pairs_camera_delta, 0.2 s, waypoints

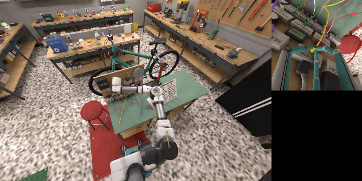R -232 -18 1105, -19 21 96, -89 37 -26, 5, tips 0 -19 198, 3 1 201, -4 1 200. Base. Camera 1166, -1 -59 -80

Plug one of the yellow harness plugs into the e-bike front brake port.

position x=-2 y=-5 z=+4 rotation rx=+0.2 ry=-0.1 rz=+0.0 grip=+22 thumb thumb_x=+0 thumb_y=+20 thumb_z=-6 index index_x=-30 index_y=-16 index_z=-17 middle middle_x=+30 middle_y=-15 middle_z=-16
